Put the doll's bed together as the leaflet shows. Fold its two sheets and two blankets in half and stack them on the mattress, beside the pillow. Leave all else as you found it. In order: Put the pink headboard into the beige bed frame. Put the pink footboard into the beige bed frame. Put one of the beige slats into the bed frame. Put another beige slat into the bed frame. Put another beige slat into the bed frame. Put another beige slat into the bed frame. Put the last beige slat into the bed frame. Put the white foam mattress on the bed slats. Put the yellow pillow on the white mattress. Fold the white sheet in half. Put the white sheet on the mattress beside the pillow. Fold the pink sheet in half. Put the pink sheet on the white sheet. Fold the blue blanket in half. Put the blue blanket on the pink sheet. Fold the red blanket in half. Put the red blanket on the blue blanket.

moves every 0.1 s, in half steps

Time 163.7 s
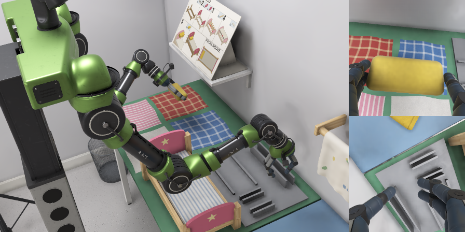C538 R571779515500600500400500494036t500472646i512526646m488526647e475744484 L475771648554580525542500409124t500572646i512432647m488429646e393755581

hold
L499498496504502499500
L501498491506506500500
L506498481515512499500
L510500472521518499500
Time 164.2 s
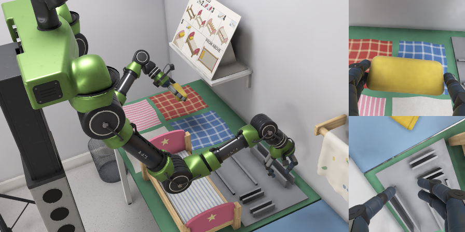C538 R571779515500600500400500494036t500472646i512526646m488526647e475744484 L476771646556579527538505408124t500572646i512432647m488429646e393755580

L513502462527524499500
L515500457531530498500
L519500454534532499500
L519498454534532499500
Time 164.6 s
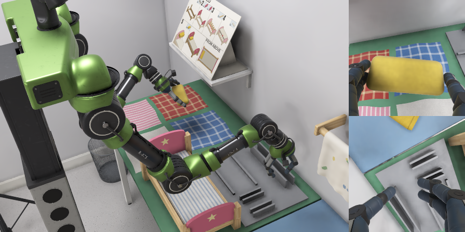C538 R571779515500600500400500494036t500472646i512526646m488526647e475744484 L479771640561573531523522405124t500572646i512432647m488429646e390756576

R498498501 L519496454534534499500
L519496454531534498500
L519494454531534498500
L519494454531534498500t500485504i500516504
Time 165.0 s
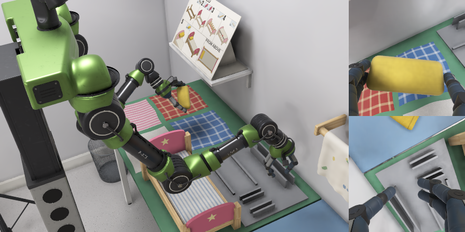C538 R571779515500600500400500494036t500472646i512526646m488526647e475744484 L482770632568566532505539408124t500572646i512432647m488429646e388756572

L517492455533534498500
L519488454533536498500
L519488454533536498500
L519486456531536498500
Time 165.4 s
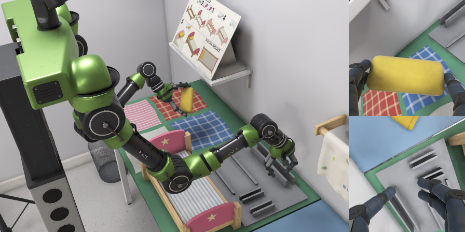C538 R571779515500600500400500494036t500472646i512526646m488526647e475744484 L486769624575559529487556418124t500572645i512432648m488429647e386756569

L517484456531536498500
L517482456530536496500
L517482456530536496500
L519482456530536496500
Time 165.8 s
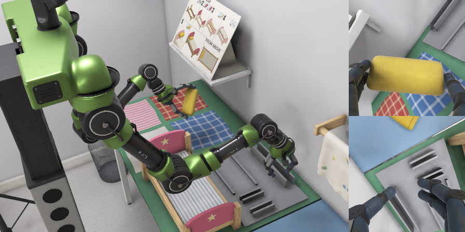C538 R571779515500600500400500494036t500472646i512526646m488526647e475744484 L489766617581553523473570434124t500572645i512432648m488429647e385757568

L520480458530536496500
L520478458530536496500
L520478458530534496500
L520478458530536496500
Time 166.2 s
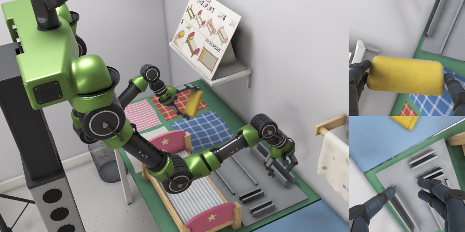C538 R571779515500600500400500494036t500472646i512526646m488526647e475744484 L493762610586548515463581454124t500572645i512432648m488429647e384757568

L520476458530536496500
L520474458530536496500
L522476457530536496500
L522476457530536496500
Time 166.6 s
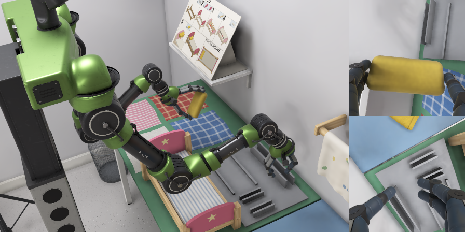C538 R571779515500600500400500494036t500472646i512526646m488526647e475744484 L497758602589545504457588478124t500572645i512432648m488429647e385757568

L522476457530536496500
L520474458532536496500
L520474460532536496500
L520476458530536496500
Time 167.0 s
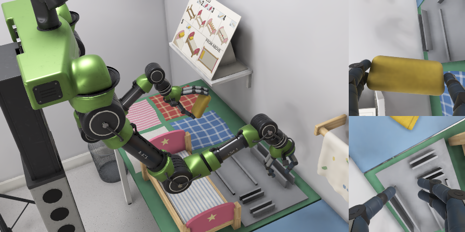C538 R571779515500600500400500494036t500472646i512526646m488526647e475744484 L500754595590543493458590503124t500572645i512432648m488429647e387756569

L520476458531536498500
L520478458531534498500
L519478456531536498500
L517478456531536498500
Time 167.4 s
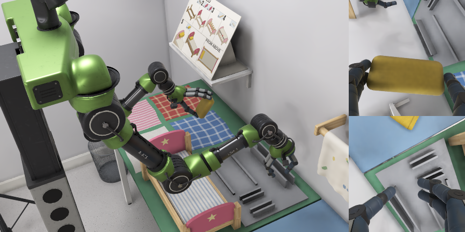C538 R571779515500600500400500494036t500472646i512526646m488526647e475744484 L504751588589544484461589525124t500572645i512432648m488429647e391756570

L517480456531536498500
L515480457531534498500
L515482457532534500500
L513486458532536500500
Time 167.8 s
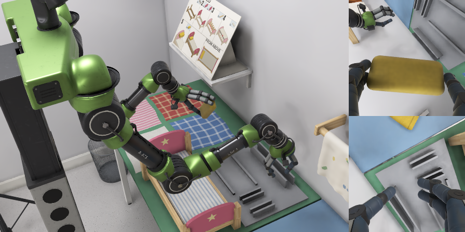C538 R571779515500600500400500494036t500472646i512526646m488526647e475744484 L507748580584547473470581551124t500572645i512432648m488429647e395756570

L513488458532536502500
L510490459530534503500
L505492471521524501500
L501496485511512501500
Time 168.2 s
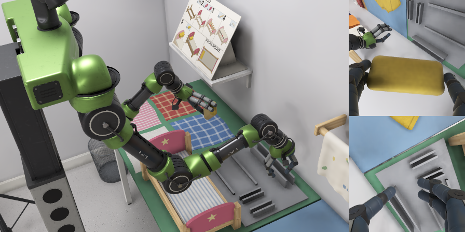C538 R571779515500600500400500494036t500472646i512526646m488526647e475744484 L509747574578553467480571567124t500572645i512432648m488429647e399755570

hold
hold
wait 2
L499498485511512501500
L503496472520522504500
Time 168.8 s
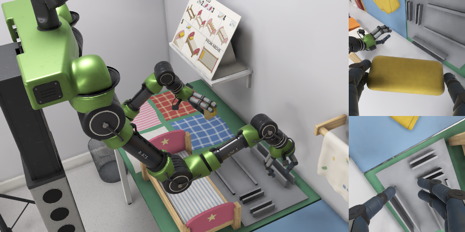C538 R571779515500600500400500494036t500472646i512526646m488526647e475744484 L509747573577554466481570569124t500572645i512432648m488429647e400755570

L505498463529530505500
L504500461532534506500
L500504460532534506500
L498506461532534508500
